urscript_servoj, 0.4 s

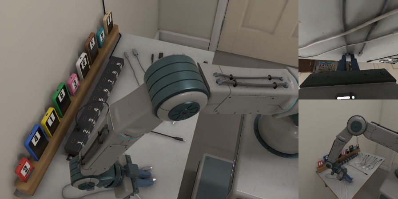R joints -35 59 -4 91 3 75 -3, 396 208 17, -59 -39 -71, 54 -84 0, 15. Torso joints 523. Base. Camera 281 528 891, 18 -55 -81, -95 -31 -1
servoj([-0.6159, 1.0229, -0.0759, 1.5953, 0.0444, 1.3077, -0.0536])
rq_move(220)
set_torso([0.523])
set_base([0.000, 0.000, 0.0000])

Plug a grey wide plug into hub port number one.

servoj([-0.6160, 1.0240, -0.0757, 1.5945, 0.0444, 1.3074, -0.0532])
rq_move(211)
set_base([0.000, 0.000, 0.0002])
